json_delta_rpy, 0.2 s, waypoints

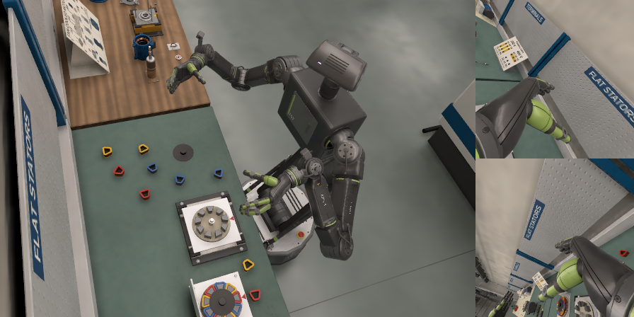R 453 -265 459, 21 97 15, 98 -20 -4, 96, tips 15 -12 123, 21 106 124, 4 106 125, -13 107 122, -28 104 102. L 474 234 520, 85 -52 -14, -52 -85 0, 96, tips 15 12 123, 21 -106 124, 4 -106 125, -13 -107 122, -28 -104 102. Base. Camera 852 654 1551, -33 -43 -84, -89 44 12

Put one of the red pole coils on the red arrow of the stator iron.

{"right": {"position": {"x": -0.1, "y": 0.0, "z": 0.2}, "rotation": {"roll": 0.0, "pitch": -0.1, "yaw": 0.0}}, "left": {"position": {"x": -0.1, "y": 0.0, "z": 0.1}, "rotation": {"roll": 0.0, "pitch": -0.1, "yaw": 0.0}}, "base": {"forward": 8.8, "left": -16.9, "turn_left": 7.0}}
